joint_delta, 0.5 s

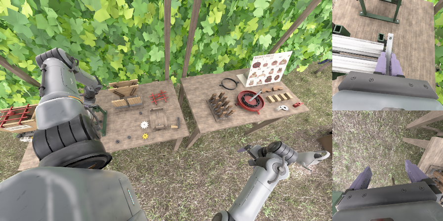R joints 39 -7 -8 63 -2 -102 12, 628 -132 223, 0 0 -100, 0 100 0, 94. L joints -9 94 -74 71 -44 4 58, -90 795 156, -59 22 -77, 35 94 0, 15. Torso joints 638. Base. Head 57 60. Camera 196 56 904, 27 42 -87, 84 -54 0

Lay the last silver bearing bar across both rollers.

L500500500500500500500515 B500500500 E500500
